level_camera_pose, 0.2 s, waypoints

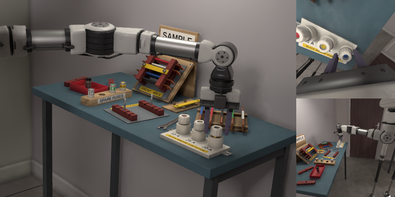R 227 510 1341, 0 100 -1, 99 0 -12, 47. Camera 573, 2 30 95, 100 -5 0
R557627585500600499599500488047

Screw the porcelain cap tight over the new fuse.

R557627585500600500593500536047
